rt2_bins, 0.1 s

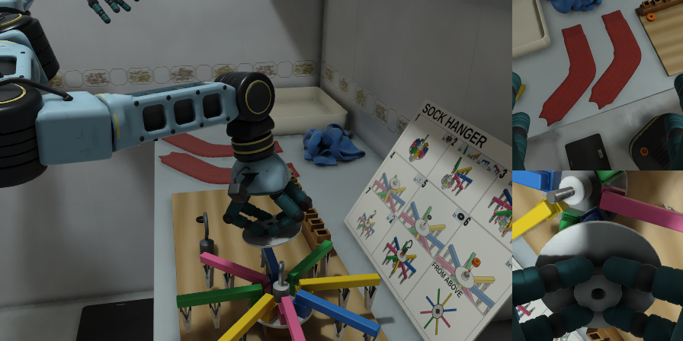R 334 -523 936, 14 -14 -98, -57 80 -20, 5, tips 19 -10 108, 19 11 107, -19 11 108, -19 -11 108. L 386 183 1204, 54 -41 -73, -67 -73 -9, 112, tips 19 66 131, 19 -66 131, -19 -66 131, -19 66 131. Base. Camera -56 -1053 1339, 51 75 -41, 83 -56 0

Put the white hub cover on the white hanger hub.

0 124 120 127 134 133 128 255 128 128 128 128 128 128 128 128 128 128 128 128 128 128 128 128 128 128 0 128 128 128 128 128 128 128 128 128 128 128 128 128 128 128
